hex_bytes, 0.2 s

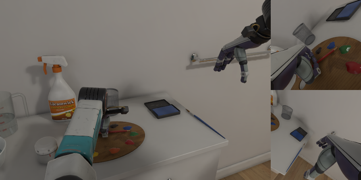R 310 212 622, 0 100 0, -36 0 93, 93, tips 15 -10 122, 21 103 119, 4 105 123, -13 105 119, -28 101 98. L -114 433 595, 1 100 0, 11 0 -99, 0, tips 18 -39 104, 20 -54 103, 7 -32 73, -8 -29 66, -17 -31 58. Camera 435, 0 40 92, 100 1 0

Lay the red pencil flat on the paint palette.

8008008008008008000008008008008008008008008008008008008008008008008037FE813800800800FFF7F982481A7FE7EF817800800800800800800800800800
